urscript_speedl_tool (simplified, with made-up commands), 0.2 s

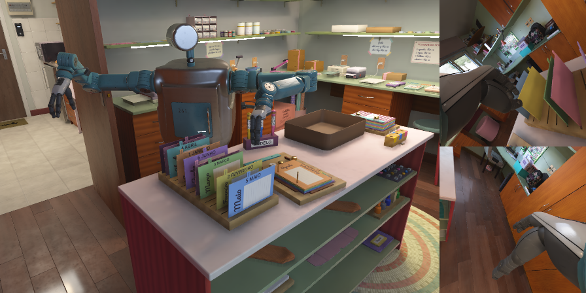R -668 336 1262, 0 100 0, -17 0 -99, 96, tips 15 -12 123, 21 106 124, 4 106 125. L 114 392 1001, -11 90 -43, 20 44 88, 11, tips 16 -34 125, 21 -60 126, 4 -59 125. Base. Camera 1385, -1 38 93, 100 3 0

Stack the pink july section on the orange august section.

right: speedl(in_tool([0.000, 0.000, 0.000, 0.00, 0.00, 0.00]), a=5)
right: rq_move(0)
right: set_thumb([0.000, 0.000, 0.000])
right: set_index([0.000, 0.000, 0.000])
right: set_middle([0.000, 0.000, 0.000])
left: speedl(in_tool([0.171, -0.074, -0.085, -0.59, -0.14, -0.33]), a=5)
left: rq_move(226)
left: set_thumb([0.000, 0.000, 0.000])
left: set_index([0.000, 0.000, 0.000])
left: set_middle([0.000, 0.000, 0.000])
set_base([0.000, 0.000, 0.00])
